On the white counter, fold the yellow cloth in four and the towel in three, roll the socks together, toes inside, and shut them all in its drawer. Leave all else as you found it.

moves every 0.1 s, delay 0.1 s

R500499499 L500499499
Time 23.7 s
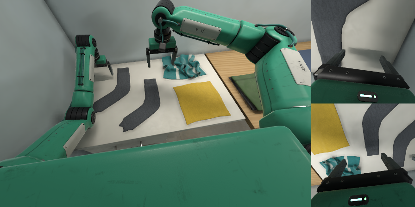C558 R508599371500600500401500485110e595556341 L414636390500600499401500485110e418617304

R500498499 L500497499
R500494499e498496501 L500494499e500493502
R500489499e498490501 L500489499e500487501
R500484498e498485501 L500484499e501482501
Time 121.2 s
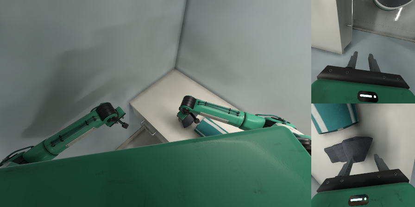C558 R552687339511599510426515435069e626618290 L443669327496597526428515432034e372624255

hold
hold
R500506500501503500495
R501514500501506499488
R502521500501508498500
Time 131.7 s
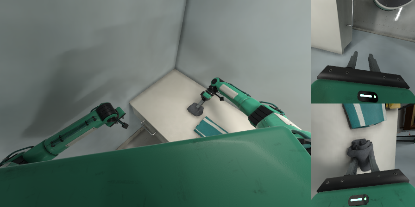C558 R584694364451576458442436450044e620614302 L443669327496596526428515432034e372624255

R505492505503500497503
R508484506506500493500
R510477507510500488521
R503479501514500483500
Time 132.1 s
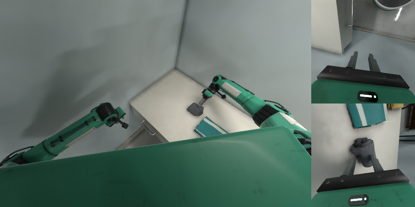C558 R587689366458583463437444446059e623611301 L443669327496597526428515432034e372624254

R493486493517500480527
R486492487518500479500e522485484
R482495484518500480519
R484497486515500484500
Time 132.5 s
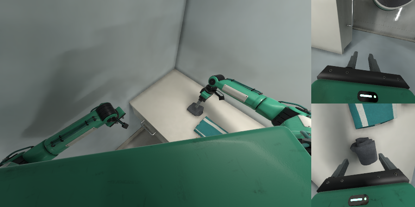C558 R584684364486598487426480436106e635604294 L443669327496597526428515432034e372624255

R488498490511500489500
R493498494505500494500
R498499497501500498500
hold
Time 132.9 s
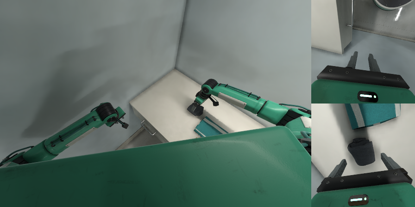C558 R579683360500600500424500435110e637603292 L443669327496597526428515432034e372624255

hold
R500506500
R501515501500499500500
R500524501
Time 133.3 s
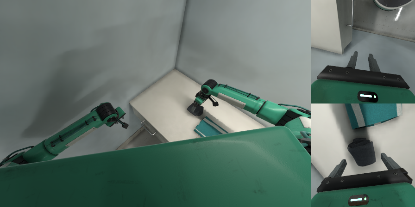C558 R580686361500600500424500435110e637603292 L443669327496596526428515432034e372624255

R500529501
R500530500
R500525499
R500514498
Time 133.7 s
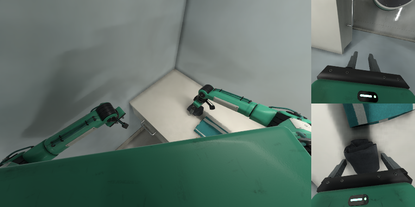C558 R580698361500600499425500434110e633609292 L443669327496597526428515432034e372624255

hold
R500499499
R500499499500500500484
hold
